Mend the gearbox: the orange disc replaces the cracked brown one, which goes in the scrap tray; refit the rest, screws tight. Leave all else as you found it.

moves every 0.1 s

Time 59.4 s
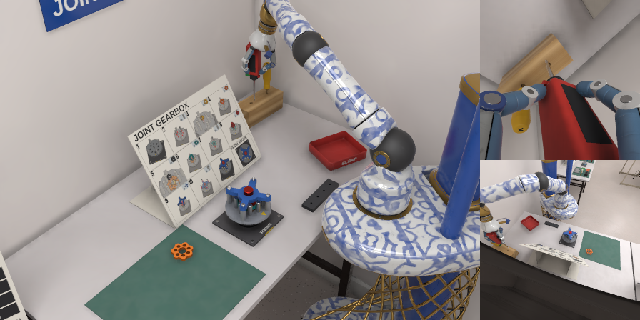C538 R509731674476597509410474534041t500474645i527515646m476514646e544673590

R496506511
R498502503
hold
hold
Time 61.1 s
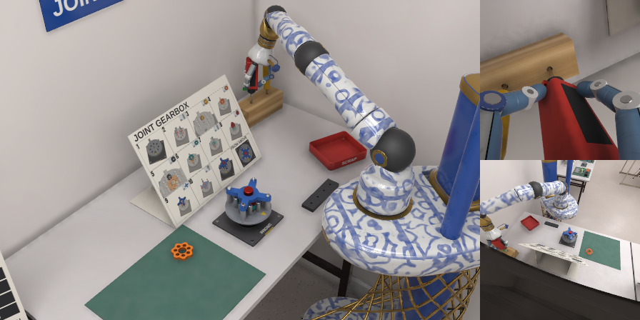C538 R507747677471596501404471496041t500474645i526515646m475514646e546684598

R501511500501490501500
R501507500
hold
hold
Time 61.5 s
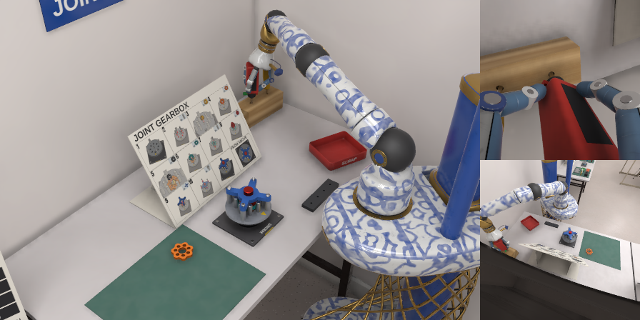C538 R507751677471596499405471488041t500474645i526515646m475514646e547685599

R500499500
R500500500500500500500t500524489i468482482m531483482
Rt500509497i488493496m511494496
Rt500499500i500500501m500500501
Rt500499500i501501500m499500500
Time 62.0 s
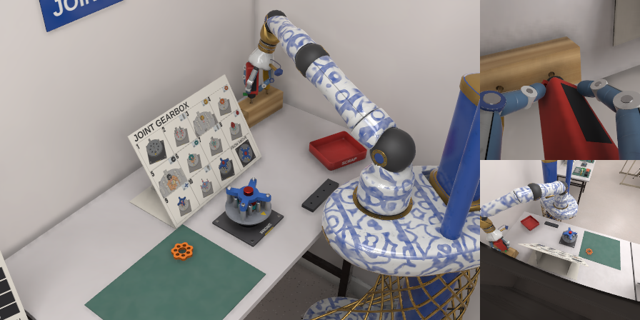C538 R507751677471596499405471487045t500472646i528516647m474515647e547686599

Rt500499499i501501499m499500499
Rt500499499i501501499m499501499
Rt500495500i504502500m495503500
Rt500489501i507504500m492505500
Rt500491501i505503500
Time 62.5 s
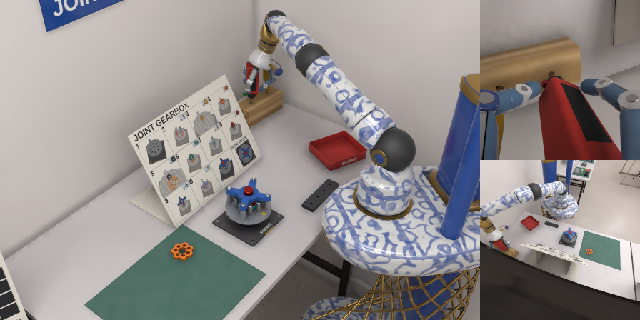C538 R507751677471596499405471487058t500464646i533519647m468518646e547686599

Rt500494501m496503500
hold
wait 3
R503489500t500494500i504503500m495503500
R506477499i505503500
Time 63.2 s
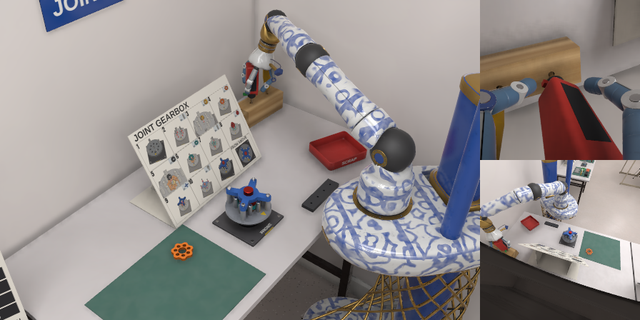C538 R507749677471596499405471487065t500460647i535520647m465520646e547685599

R511465499t500494500
R513458499
R514454499
R513455495500499499500t500499500i501501500m498501500
